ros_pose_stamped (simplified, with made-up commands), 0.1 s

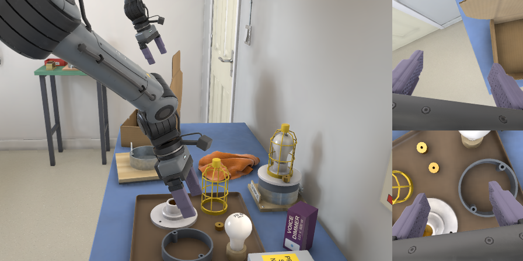R 408 -322 108, 38 -10 -92, -27 -96 0, 86. L 325 523 309, 43 9 -90, -48 -82 -31, 94. Base. Camera 336 -1039 549, 10 93 -35, 100 -10 3
right_pose: {position: {x: 0.4077, y: -0.3225, z: 0.1082}, orientation: {x: 0.970, y: -0.131, z: 0.201, w: 0.026}}
right_gripper: {position: 0.0855}
left_pose: {position: {x: 0.3251, y: 0.5229, z: 0.3087}, orientation: {x: -0.935, y: 0.277, z: -0.198, w: 0.105}}
left_gripper: {position: 0.0940}
base: {forward: 0.0000, left: 0.0000, turn_left: 0.000}

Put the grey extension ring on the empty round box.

right_pose: {position: {x: 0.4090, y: -0.3219, z: 0.0802}, orientation: {x: 0.971, y: -0.127, z: 0.201, w: 0.025}}
right_gripper: {position: 0.0455}
left_pose: {position: {x: 0.3250, y: 0.5229, z: 0.3086}, orientation: {x: -0.935, y: 0.277, z: -0.198, w: 0.105}}
base: {forward: -0.0001, left: 0.0001, turn_left: 0.000}
